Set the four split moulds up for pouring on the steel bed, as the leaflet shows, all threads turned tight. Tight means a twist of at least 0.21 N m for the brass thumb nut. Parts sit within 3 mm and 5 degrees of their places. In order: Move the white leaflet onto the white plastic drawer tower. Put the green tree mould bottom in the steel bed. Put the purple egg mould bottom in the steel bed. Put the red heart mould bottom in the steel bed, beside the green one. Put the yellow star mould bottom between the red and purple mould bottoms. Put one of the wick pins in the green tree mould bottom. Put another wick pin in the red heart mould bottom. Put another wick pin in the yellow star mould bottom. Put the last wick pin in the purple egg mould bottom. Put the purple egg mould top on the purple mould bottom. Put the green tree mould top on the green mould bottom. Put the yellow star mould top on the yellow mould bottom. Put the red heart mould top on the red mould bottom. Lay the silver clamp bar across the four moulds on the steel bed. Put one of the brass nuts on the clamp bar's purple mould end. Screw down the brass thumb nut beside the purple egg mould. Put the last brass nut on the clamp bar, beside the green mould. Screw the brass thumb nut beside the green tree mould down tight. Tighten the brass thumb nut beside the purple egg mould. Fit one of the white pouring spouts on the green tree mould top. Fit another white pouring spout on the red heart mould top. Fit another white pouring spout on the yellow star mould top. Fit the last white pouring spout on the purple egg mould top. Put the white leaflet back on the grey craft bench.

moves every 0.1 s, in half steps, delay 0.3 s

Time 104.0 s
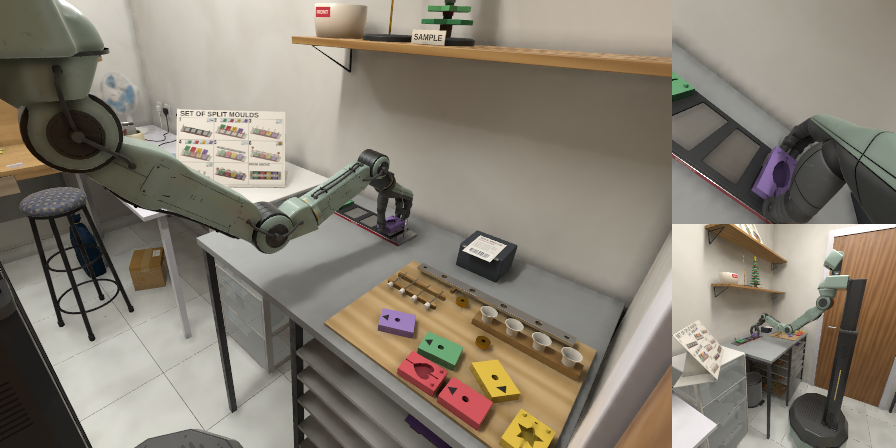C530 R550642509505600501572496569070t520511649i531601650m508601650r487552567e464608432

R494500501
R496502500499500503500
R500504500500500504500
R503506501501500506500
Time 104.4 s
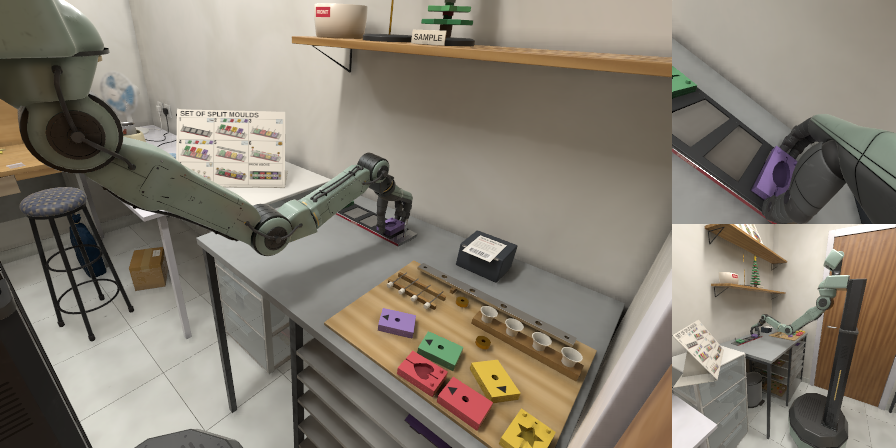C530 R550644508506600501572495569070t520511649i531601650m508600650r487552567e463609431

R503504501501500506500
hold
hold
R500504500
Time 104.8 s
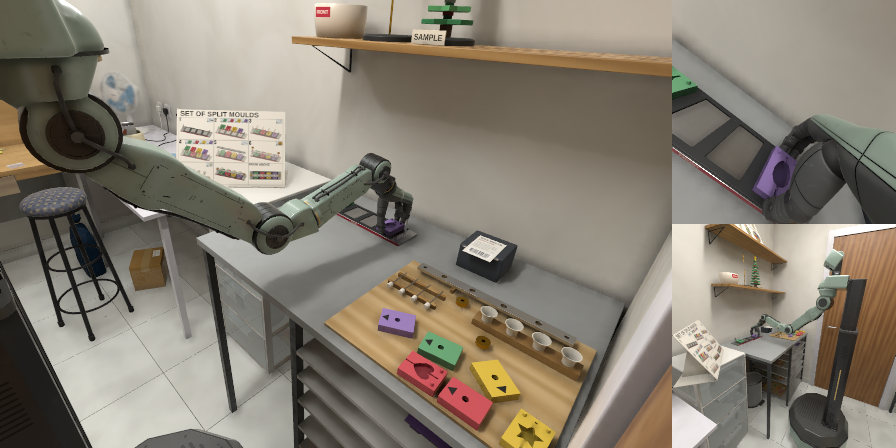C530 R550645508502600502572497569070t520511649i531601650m508600650r487552567e464608431

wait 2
R500502500t500510500i500496500m500495499
Rt499500500i500500501m500499500
R500500500t500499500i500501500m500501500
hold
Rt500499500i500501499m500501500
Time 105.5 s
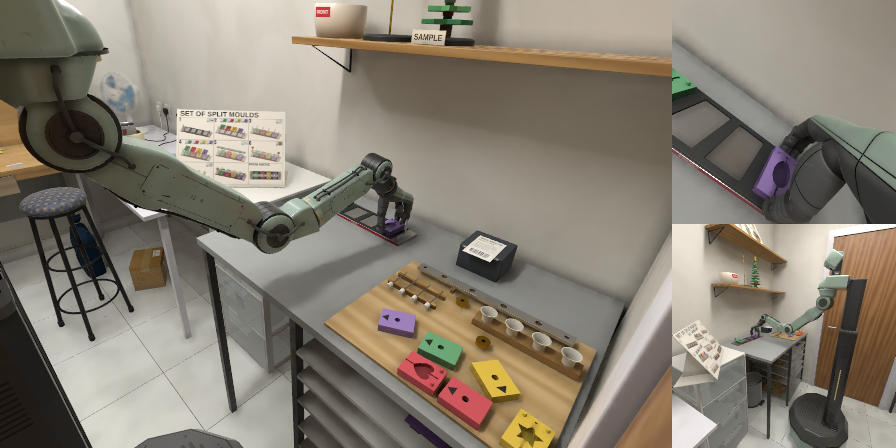C530 R550645508502600502572497569071t520511649i531601650m508600650r487552567e465607431

R502496499i500501500m500501500
R503480494500502500500t500497500i500503500m500503500
R509464483500506500500
R523462457500518500500i500501500r500500501
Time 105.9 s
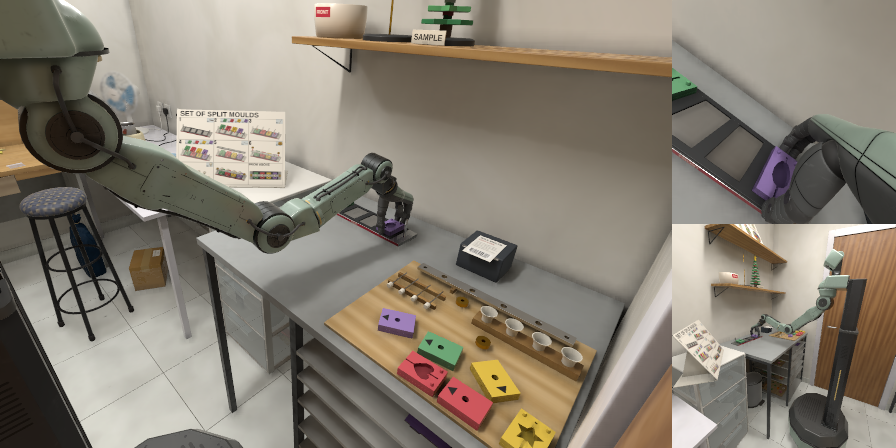C530 R550645508502600502572498569074t519509649i531602650m508602650r487552567e465607431

R537468428500528500500t501500500m500501500r500498505
R546480407500534500500t500501500r500499506
R548488394498540501500r500499506
R540492385498542501500r500499506
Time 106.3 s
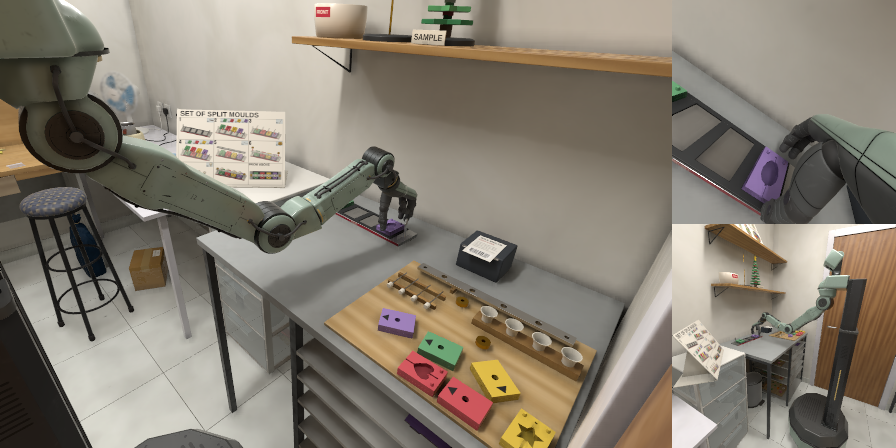C530 R553639504502600502576497565079t519506649i531605650m508605650r487552568e466607430

R526492381498540501500r500498505
R508496378498538501500r500498504
R495494378497536499500
R480494380498534501500
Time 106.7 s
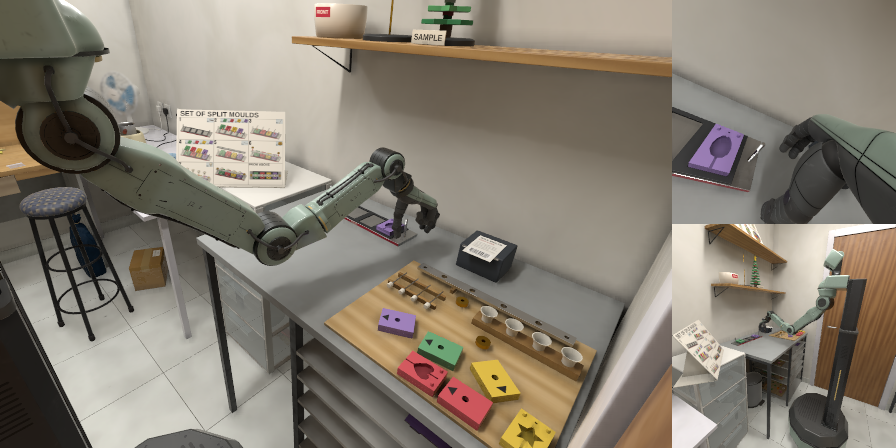C530 R562635481502600502592498540079t520507649i531605650m508605650r487550575e467611422

R471496381498532501500r500500501
R465496382497530502500
R463496383497530502500
R463496383498530501500
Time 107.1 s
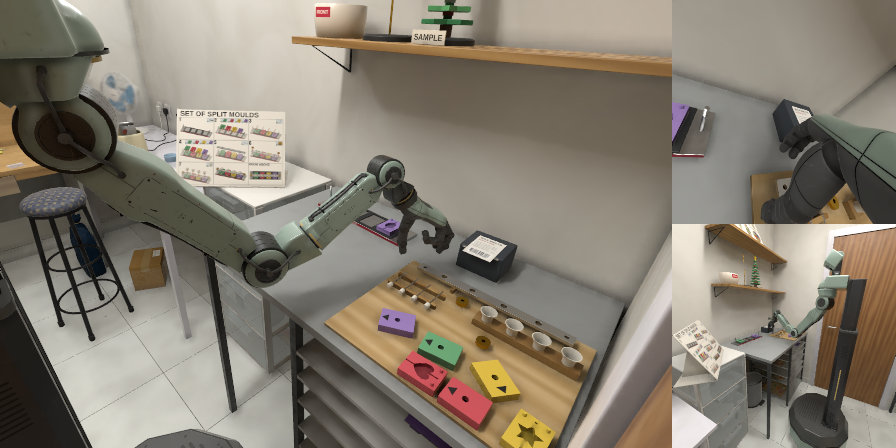C530 R562634455502600501599497513079t520507649i531605650m508605650r487548579e463619412

R465496382498530501500
R471496381498530504500
R475496380498532504500
R480496377498534501500
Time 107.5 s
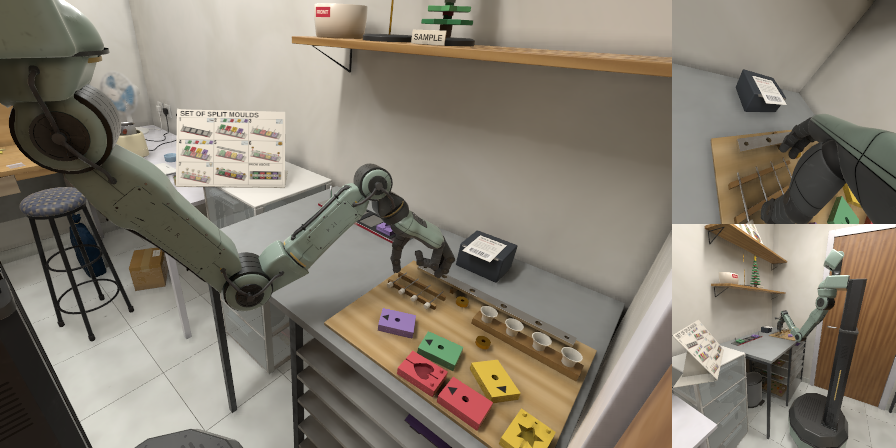C530 R554633429503600501599497490079t520507649i531605650m508605650r487548580e456626403

R486494379498534501500
R490494379497536502500
R496496380498536501500
R498498393498532501500
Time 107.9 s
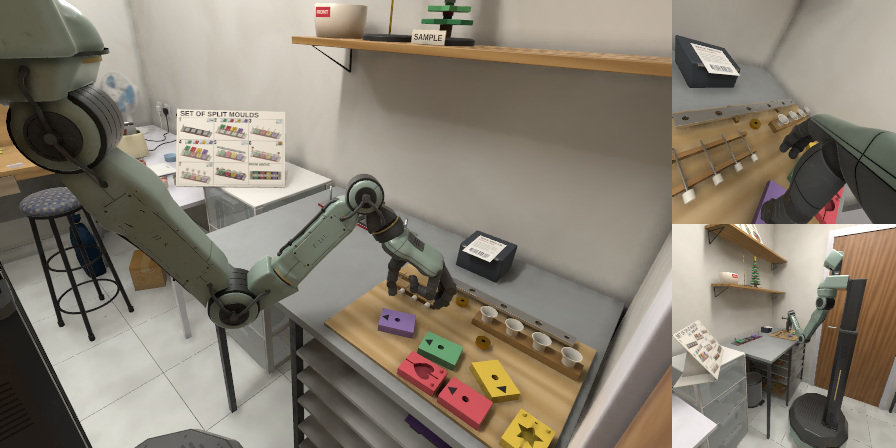C530 R548632402503600500594498466079t520507649i531605650m508605650r487548580e452630394

R498502411498526501500
R498506436498518501500
R498510460498512501500
R501512481498506501500
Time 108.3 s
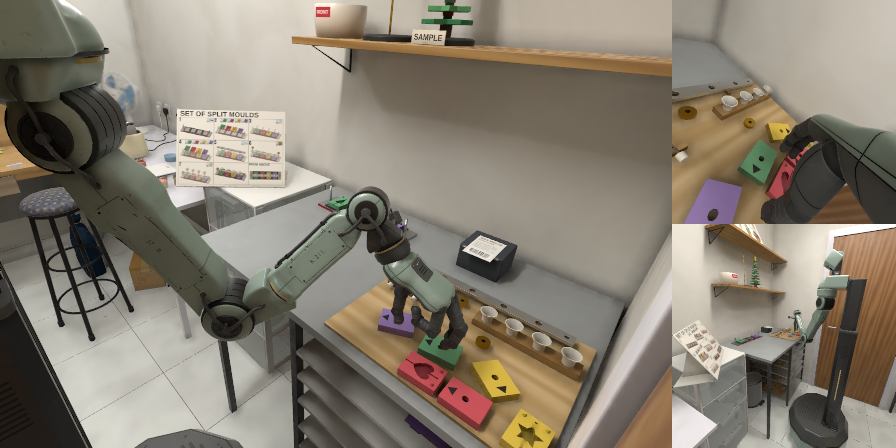C530 R547631377502600500582498443079t520507649i531605650m508605650r487548580e453630387

R501512495
R499508498
hold
hold
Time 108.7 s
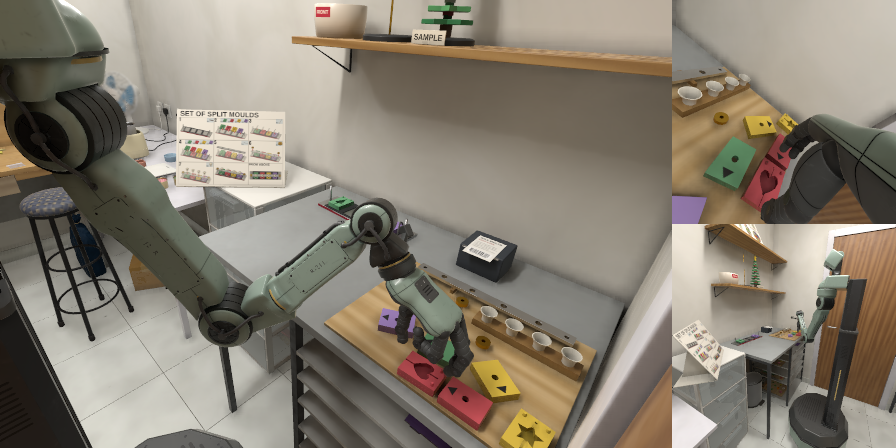C530 R546633367501600500576499435079t520507649i531605650m508605650r487548580e453630384

hold
hold
R498516504500502500500i500501500
R494532506499502498500t500505500i500499500m500498500r500500499
R496536505t500502500i500500499m500499500r499500500
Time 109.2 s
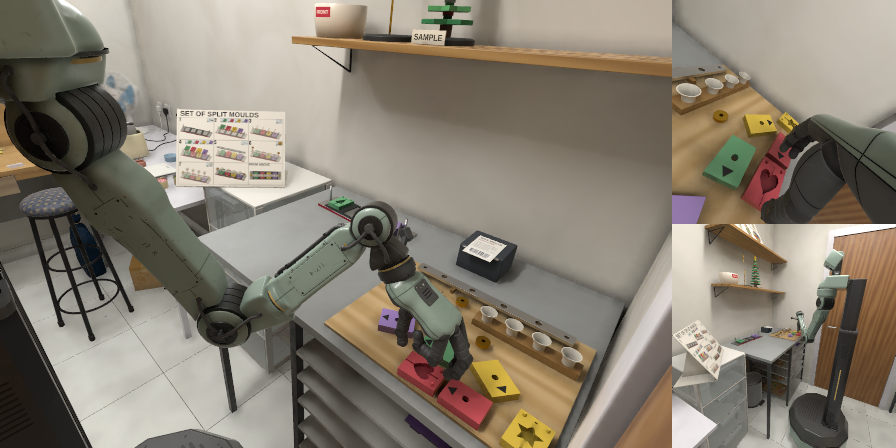C530 R546634366501600499576499435079t520507649i531605650m508605650r487548580e452630384

R498530504t500502500m500499500r500500499
R498522501t500499500i500499500r500500501
R500514500
R500506500
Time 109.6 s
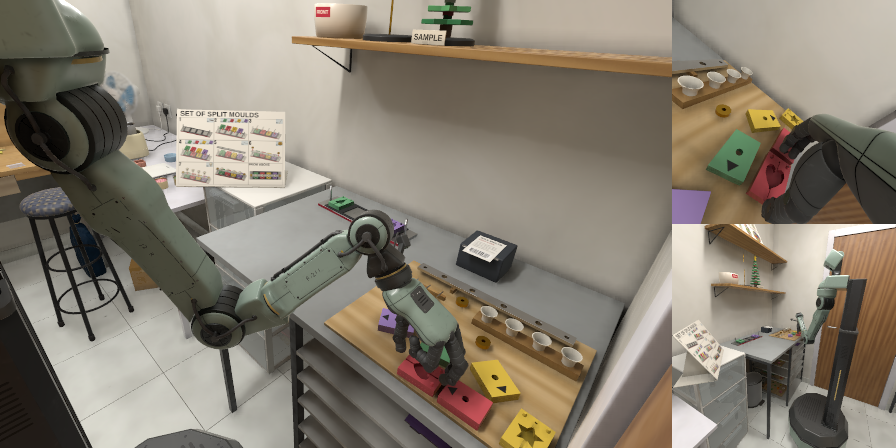C530 R546639367502600499576498435075t520510649i531604650m508604650r486548579e449632384

R500502500
R506502494
R510502490
R509500492
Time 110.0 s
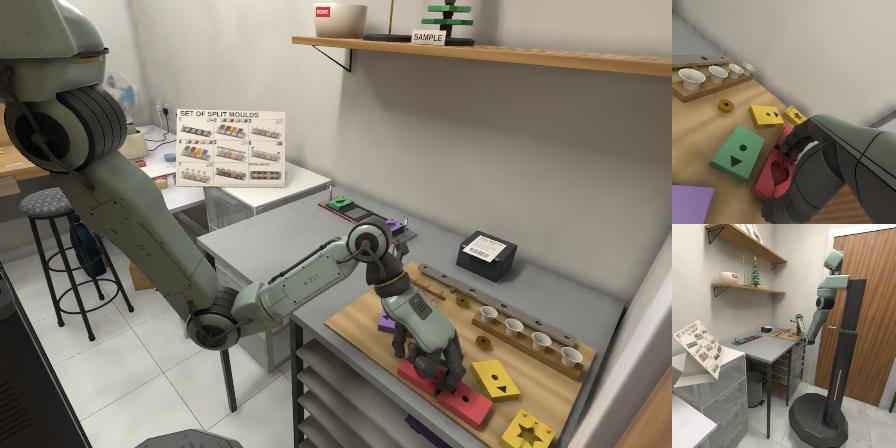C530 R546642367502600499576498435075t520509649i531603650m508603650r486548580e447633384

R503500498
R498504501
R496508505m501500501
R496512505
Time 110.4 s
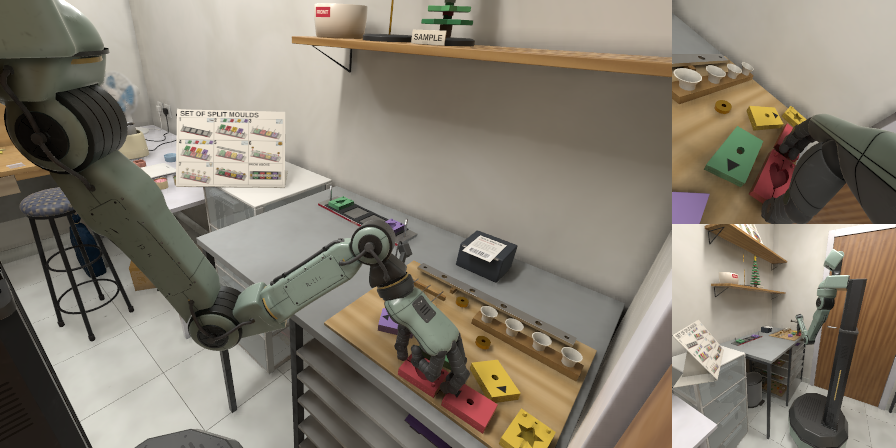C530 R547643366502600499576498435075t520509649i531603650m508603650r486548580e448632384

R497512502
R498508501m500501500
hold
hold
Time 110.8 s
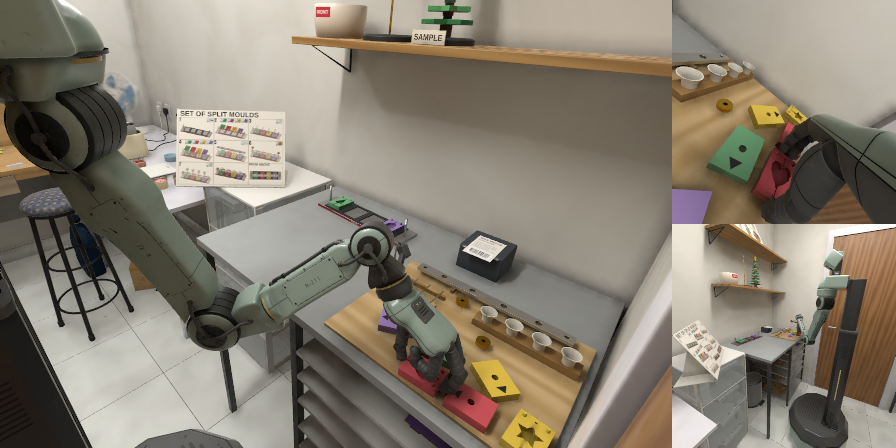C530 R546644367502600498576497435075t520509649i531603650m509603650r486548580e447633384

hold
Rt500504500i500497500m500496500
Rt500505500i500495500m500495500
Rt500501500m500495500
Rt500506500i500498500m499498499r500500499
Rt501514500i500496500m499495499r500500496
Rt501521499i499493500m500493499
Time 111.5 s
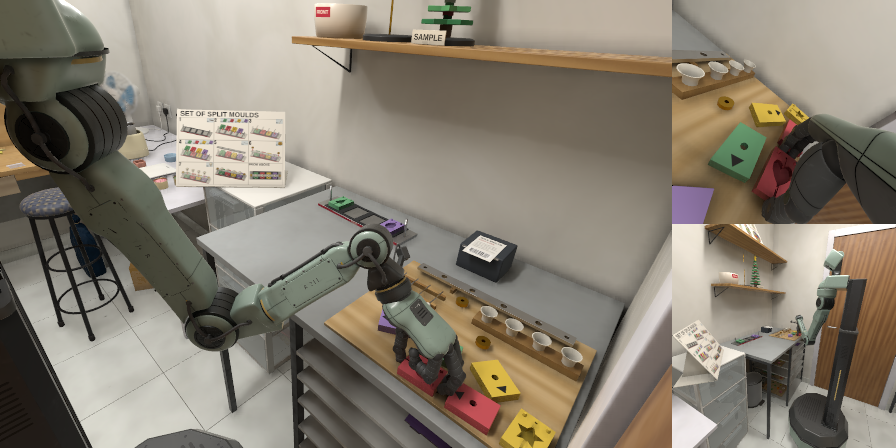C530 R546645367502600499576498435073t520509649i531601650m509601650r486548580e446633384

R499490503m500492499r500500496
R499470505t501519498i499491499m500491498r500500497
R498456524500494500500m500490498r500500497
R492454558500486500500r500500497
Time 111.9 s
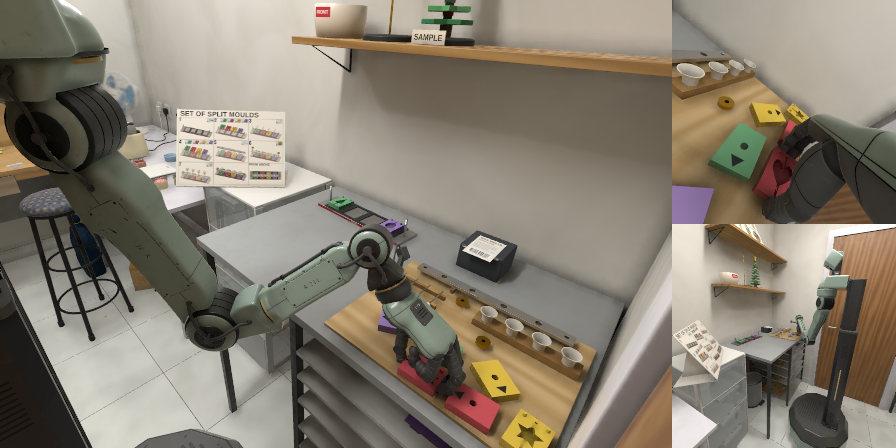C530 R546645367502600499576498435071t520511649i531601650m508601650r486548577e446633384

R489464589500478500500r500501497
R486480612500472500500
R485492622500470500500t500519499r500501497
R485498622502470499500
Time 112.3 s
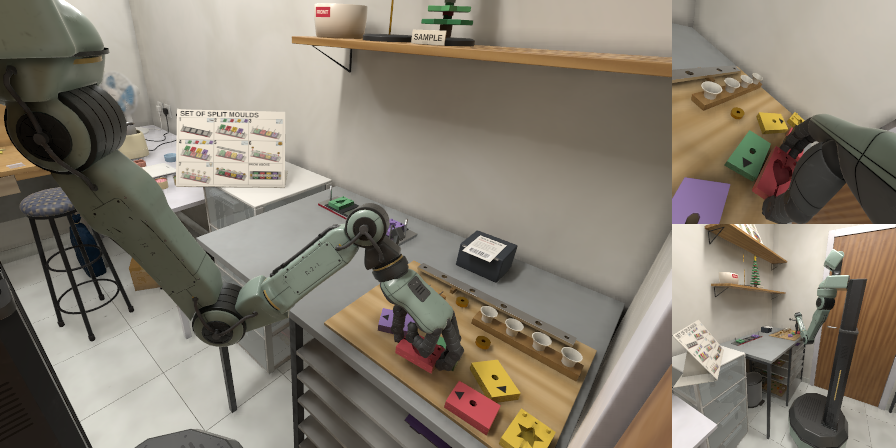C530 R545636375502600499580497440070t520511649i530601650m508601650r486549573e449632386

R485500622502470499500i500491500r500501497
R483502623503468501500
R484502625503468501500
R486500624503470501500r500501499
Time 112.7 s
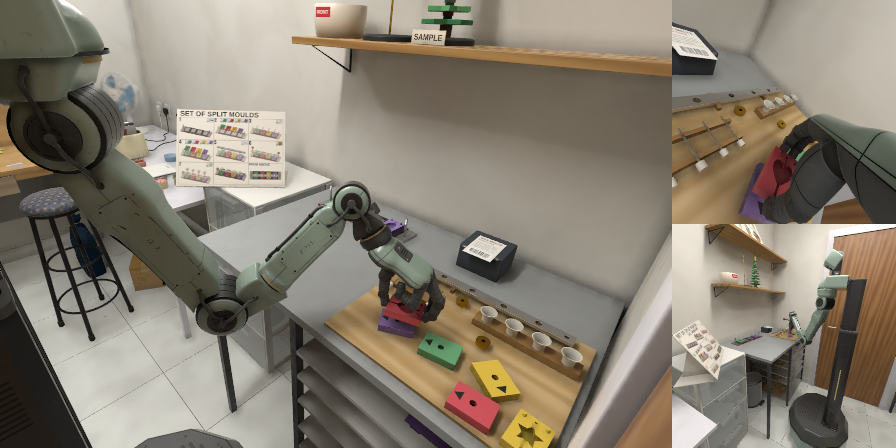C530 R542634402503600499591497459070t519511649i530601650m508601650r486550569e446633394

R485500622503470501500
R485500622502470499500
R485500622502470499500
R483500623503468501500
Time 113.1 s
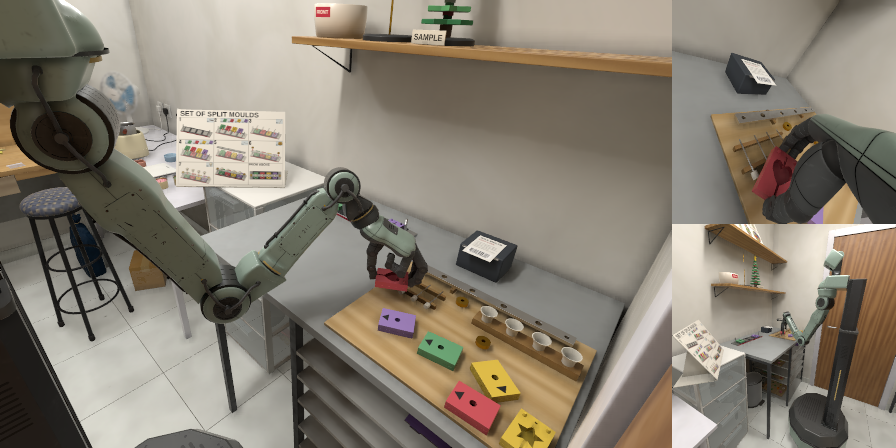C530 R538635429503600500598497482070t519511649i531601650m509601650r486551567e445632402

R486500624504468500500
R487500623503470498500
R486500624502470499500
R485498622503470501500
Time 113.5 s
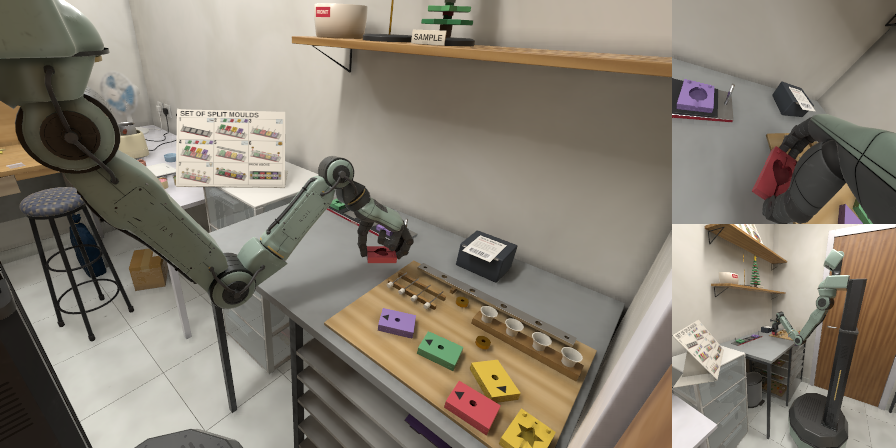C530 R535635456503600501600497505070t519511649i531601650m509601650r486551567e445630410

R485498622504470500500
R486500624503470498500
R486500624502470499500
R486498621503468501500
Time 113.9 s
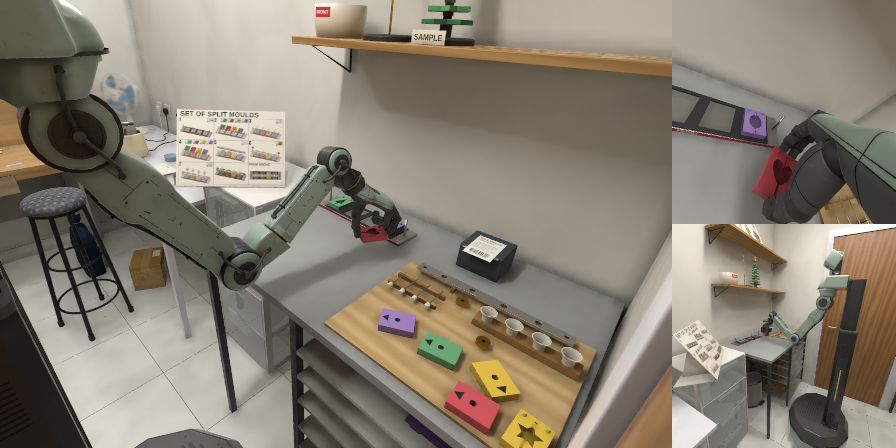C530 R531635483502600502596497528070t519511649i531601650m509601650r486551567e447625420

R486498621504468500500
R486500621504470500500
R487506614504474500500
R489512597503476498500
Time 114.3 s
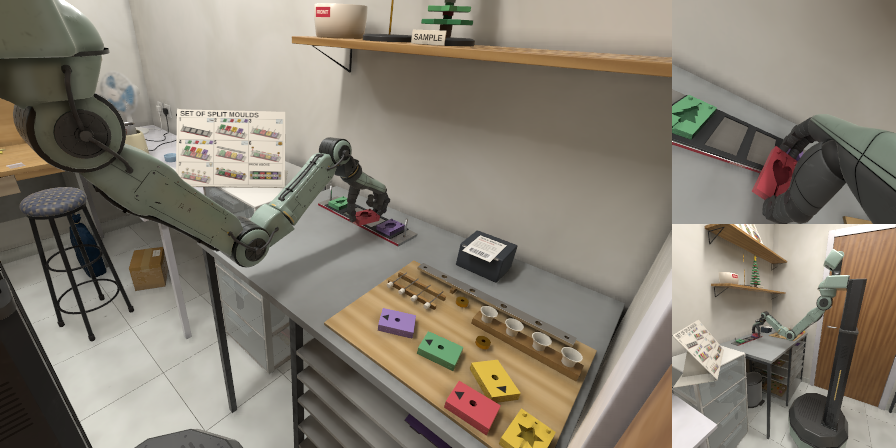C530 R528635510501600503587497550070t519511649i531601650m509601650r486551567e450618432

R492518571503482498500
R498522540504490500500t502519498i499491500m499491499
R499522519
R502518503502498499500
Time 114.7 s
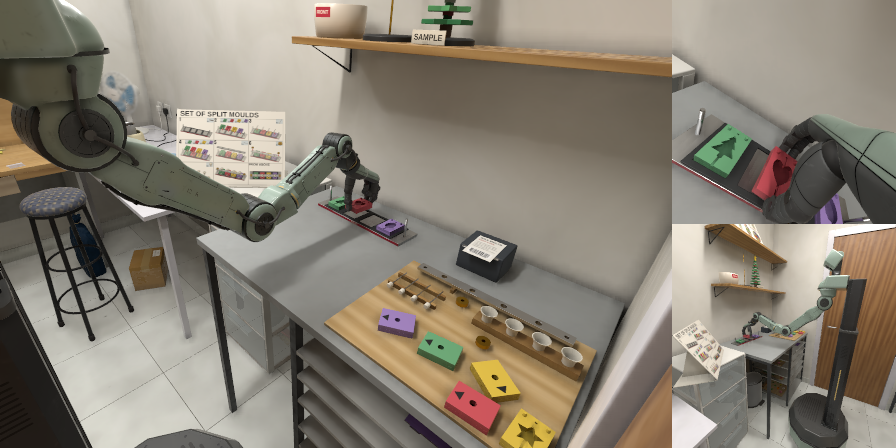C530 R525637533501600503575497566070t519511649i531601650m509601650r486551567e453608443

R502512499
hold
R502500499
hold
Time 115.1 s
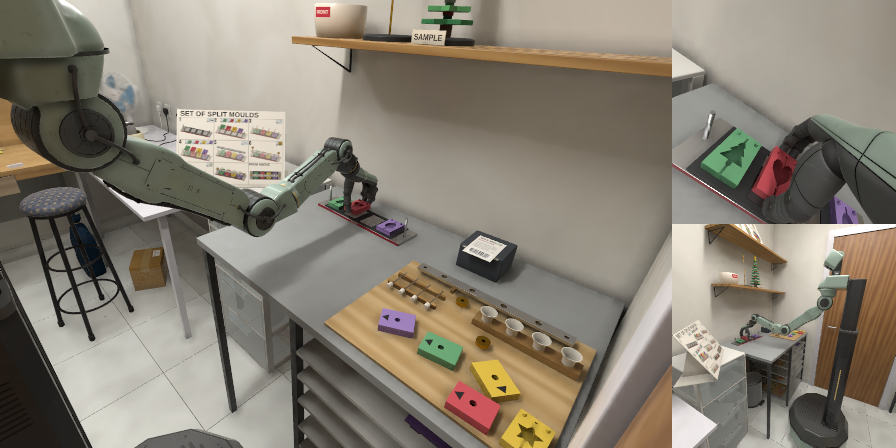C530 R524642537501600504573496568070t520511649i531601650m508601650r486551567e453605446

hold
hold
hold
R496502498503500501500
R493506495
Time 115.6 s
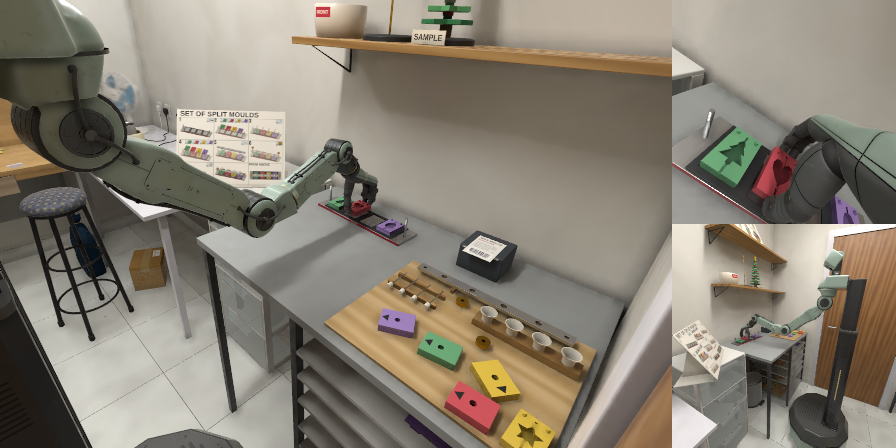C530 R525642537501600505573496568070t520511649i531601650m508601650r486551567e453606445

R494506497503498501500
R497504499t500518499m500491499
R500504496500500500500
R501504495
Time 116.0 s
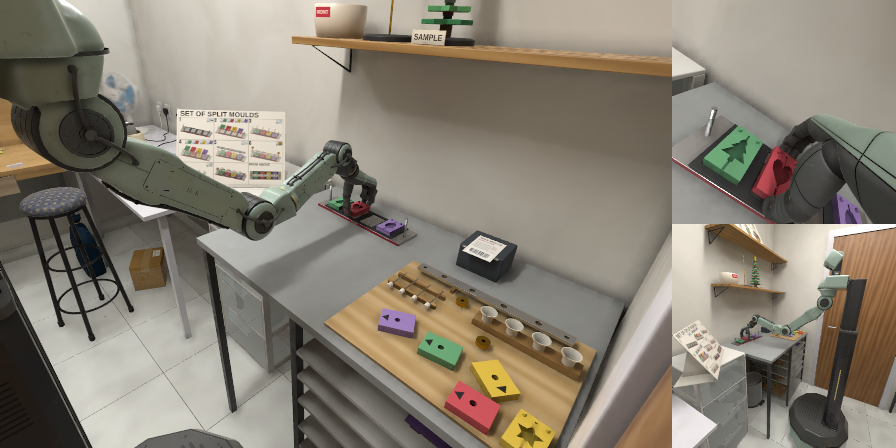C530 R524643537501600506573495568070t520511649i531601650m508601650r486551567e452607444

R501502497497500499500
R500504500495500499500
R499506503493500500500
R499504503
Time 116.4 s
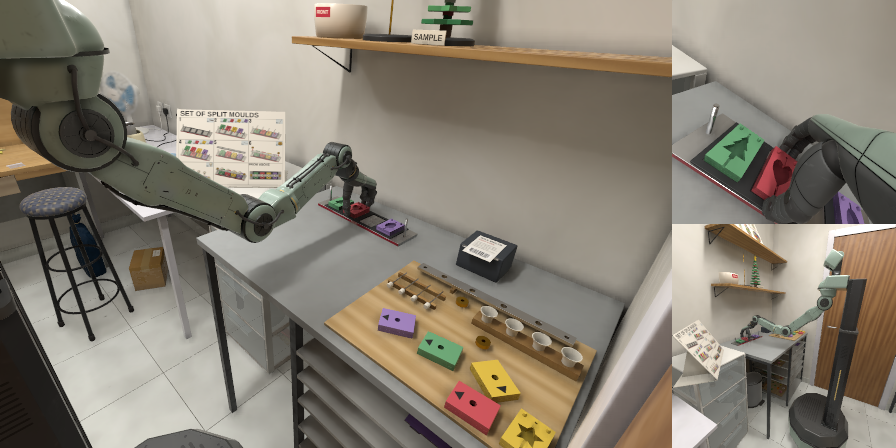C530 R524644536501600506573495568070t520511649i531601650m508601650r486551567e452608443

hold
R500500500
hold
hold
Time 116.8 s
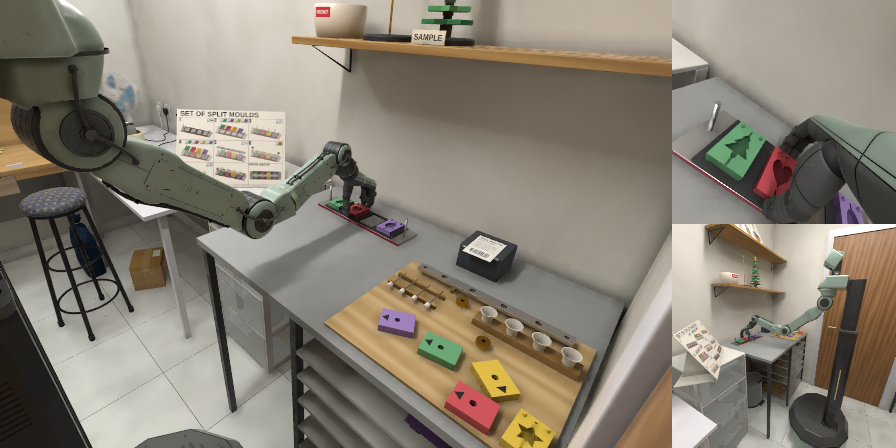C530 R524645537501600503573498569071t519511649i531601650m508601650r486551567e452607445

Rt500510500i500495500m500496500
Rt500501500i500500501m500499500
R500498500t500499500i500501500m500501500
hold
Rt500499500i500501500m500501500
R500494500i500501500m500501500
R502478492t500498500i500503500m500503500
R506464478t500498500i500502500
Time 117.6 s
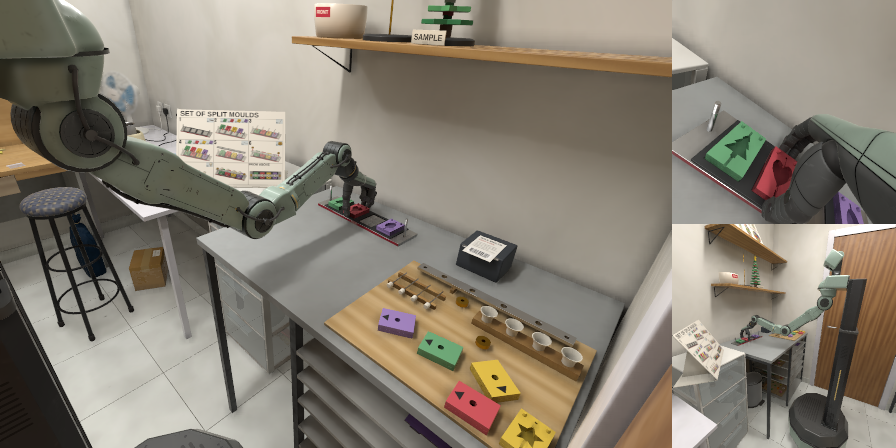C530 R524644537501600503573497569074t519509649i531603650m508603650r486551567e452607445

R514466448498500501500i500501500r500499502
R524474417r500499506
R530484395r500499507
R534490383r500499507
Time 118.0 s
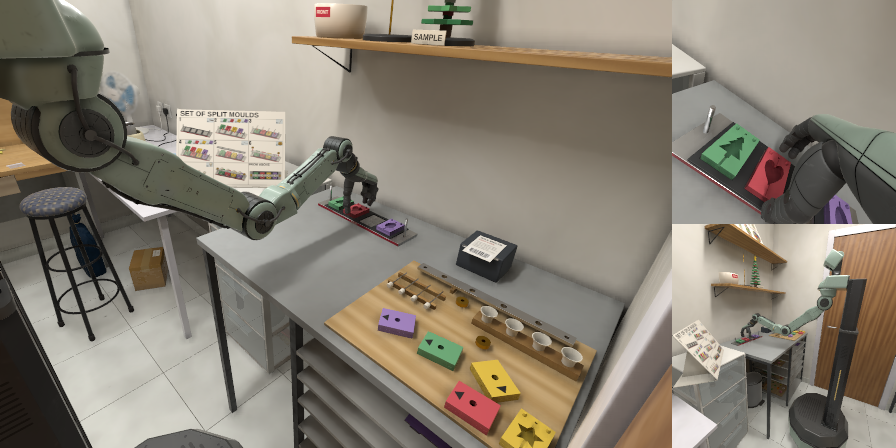C530 R525639533501600503573497569079t519507649i531605650m508605650r486551567e453607444

R534496379r500499506
R534498379498500501500r500499505
R534498379r500499503
R536498378
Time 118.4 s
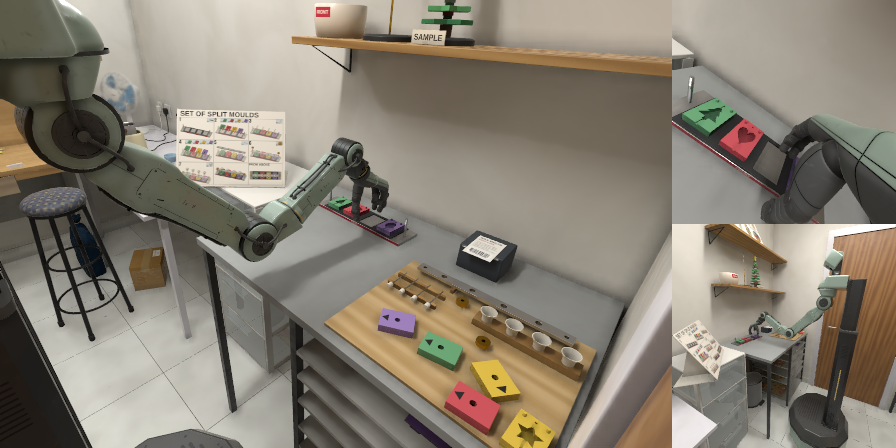C530 R531635510501600503573497569079t519507649i531605650m508606650r486550575e454614433

R535498376
R533498377
R534498379
R536498378
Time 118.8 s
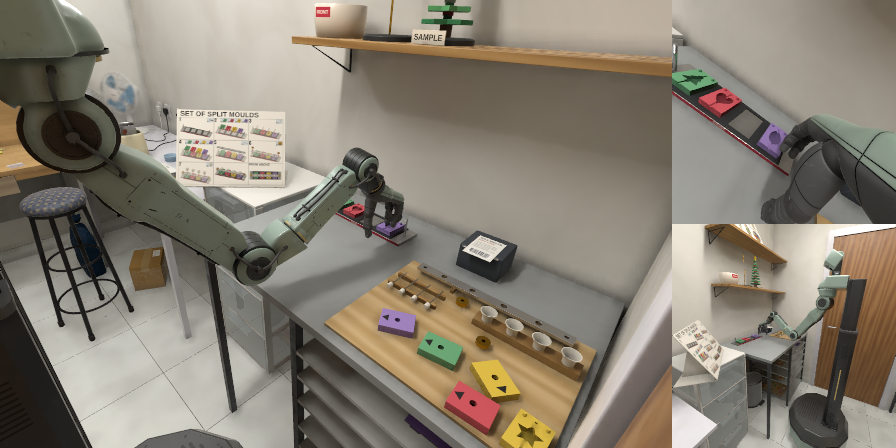C530 R539635484501600503573497569079t519507649i531605650m508606650r486548579e456621419

R535498376498502501500
R534498379
R535496381
R535496381
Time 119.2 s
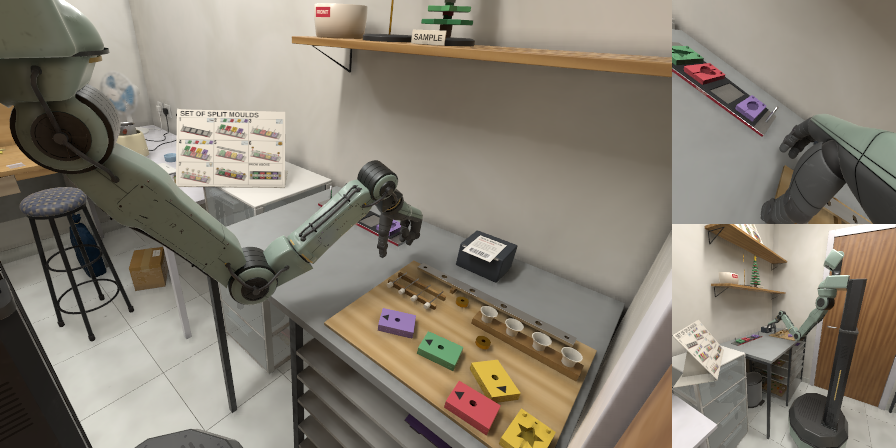C530 R546634457501600503573497569079t519507649i531605650m508606650r486548579e459623407

R534496379
R534496379
R534496379
R533496382
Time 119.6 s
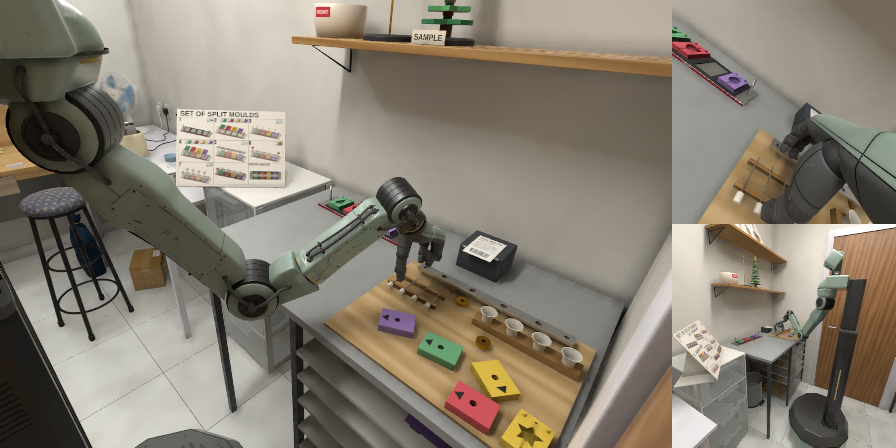C530 R554633430501600502573497568079t519507649i531605650m508606650r486548579e462623395

R533496382
R534496379
R534496379
R533496382
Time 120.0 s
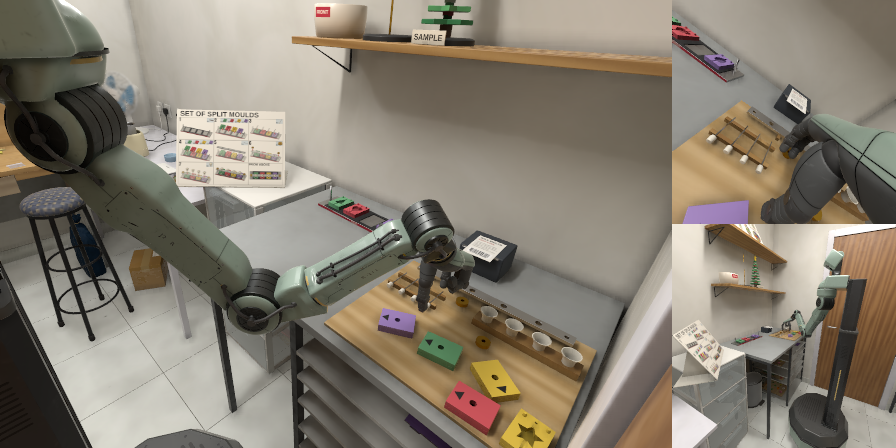C530 R561633404501600502573498568079t519507649i531605650m508606650r486548579e467620383

R533496382
R535494381
R534496379
R532496383
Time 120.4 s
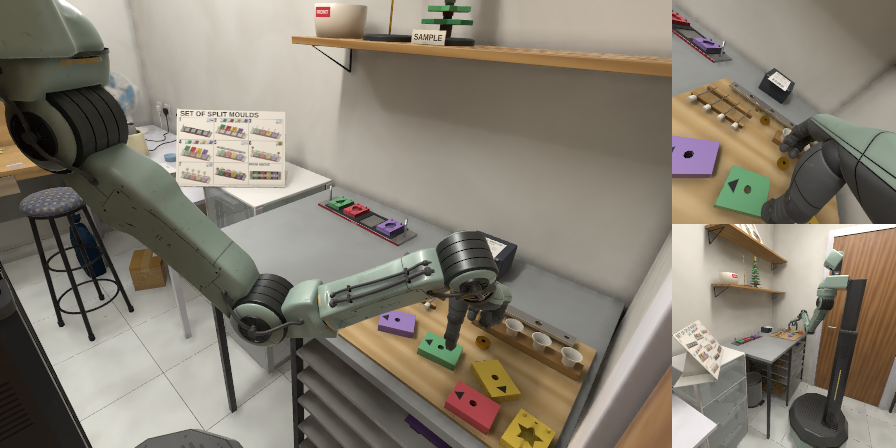C530 R569632377501600502573498568079t519507649i531605650m508606650r486548579e473614370

R529500394
R525502412
R519506436
R511510459
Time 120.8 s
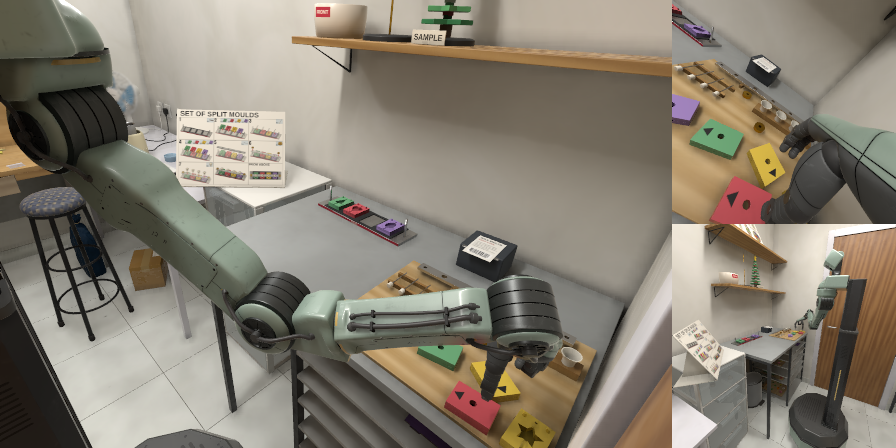C530 R576631351500600503573498568079t519507649i531605650m508606650r486548579e480602356

R505512481
R501510495
R500506500
hold
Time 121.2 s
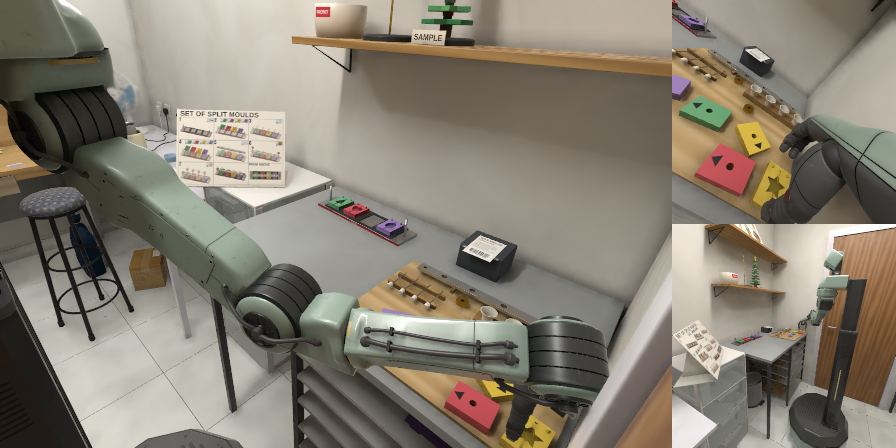C530 R580633338501600503573498568079t519507649i531605650m508606650r486548579e484592348

R501500502
R501500502
hold
hold
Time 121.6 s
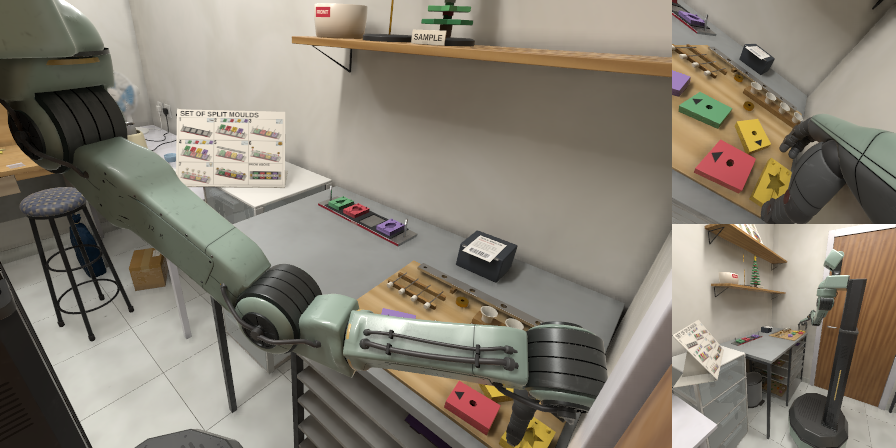C530 R580634338501600502573498568079t519507649i531605650m508606650r486548579e484592347

R501520502
R505540504497500499500
R505544504
R503536501
R500526500
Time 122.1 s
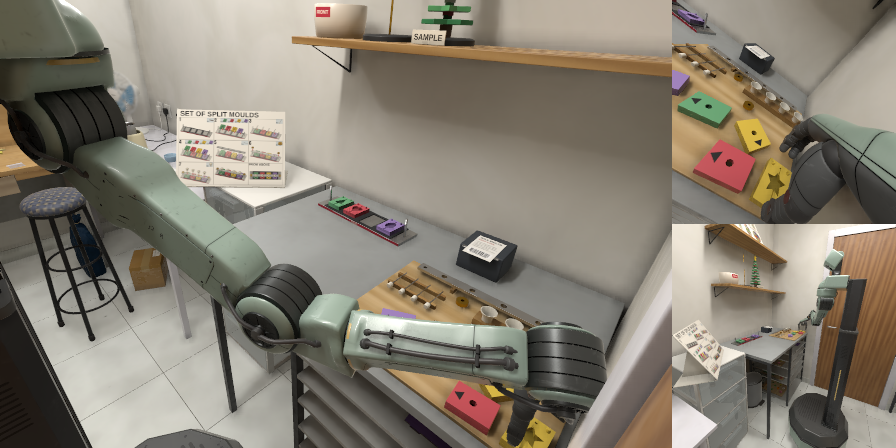C530 R580636338501600502573498568079t519507649i531605650m508606650r486548579e484592348

R498516501
hold
hold
hold
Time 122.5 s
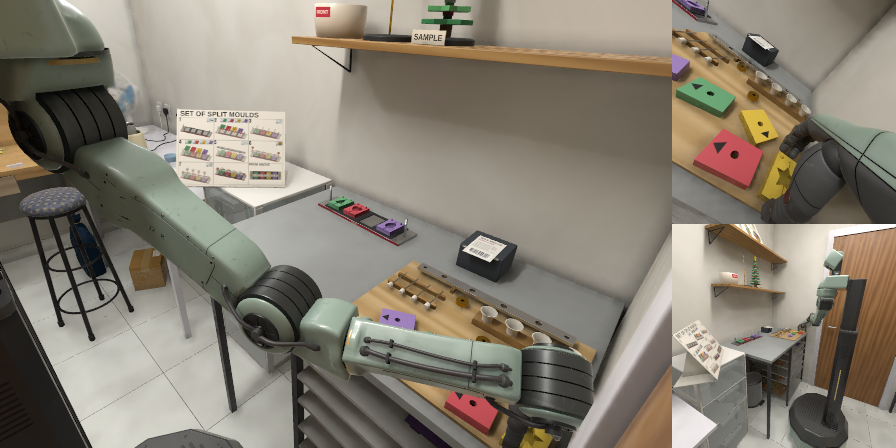C530 R581644338501600501573499568079t519507649i531605650m508606650r486548579e483594348

hold
Rt500503500i500498500m500496500
Rt500504500i500497500m500495500
Rt500504500m500495500
Rt500499500i500497500m500495500
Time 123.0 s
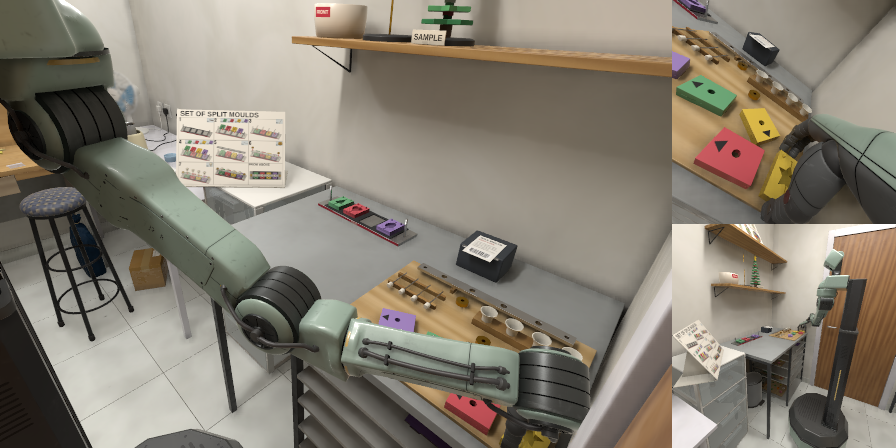C530 R581645338501600501573499568079t519507649i531605650m508606650r486548579e483594349

Ri500497500m500500499
Ri500497500m500501500
Ri500496500
Rt500504500i500500499m500498500
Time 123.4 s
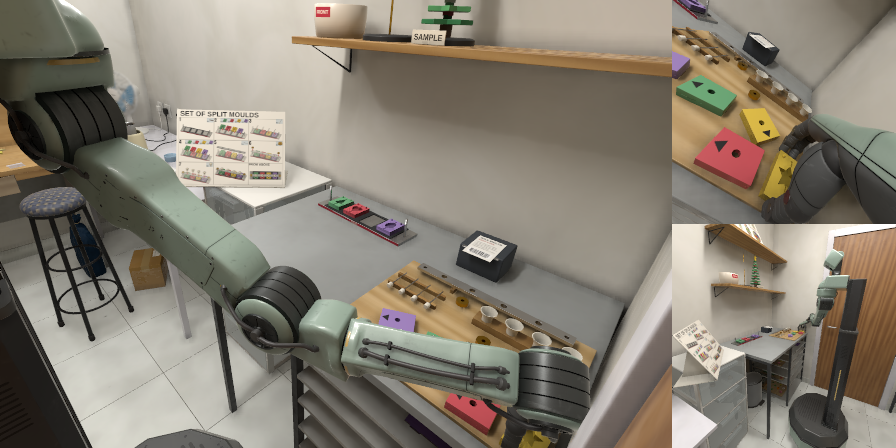C530 R581645338501600501573499568074t519508649i531602650m508601650r486548579e483594349

Rt501511500i500497499m500494499r500500498
Rt501518499i499494499m500491498r500500496
R498488501t501518499i499492500m500491499
R499468505t501519499i499490500m500489499r500500496
R494456526i499489500r500500497
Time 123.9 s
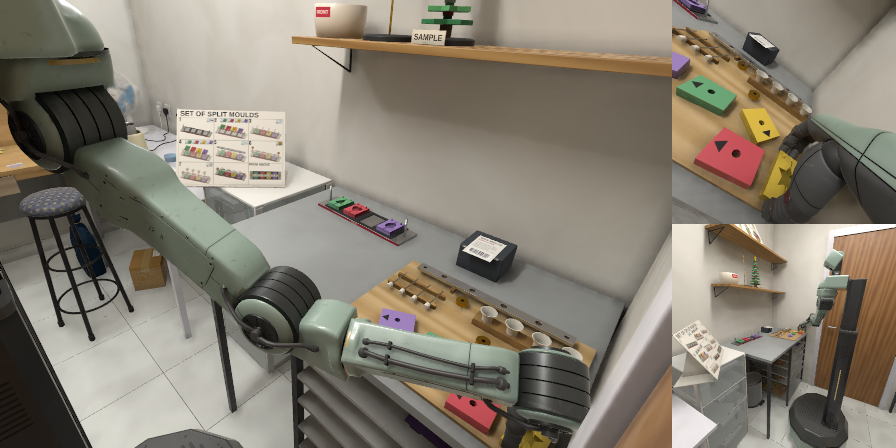C530 R581645338501600501573499568072t520509649i531600650m508600650r486548578e483594349

R485456559t500519499r500500497
R478468586r500501497
R474482607
R470494621503498501500i500491499r500501497
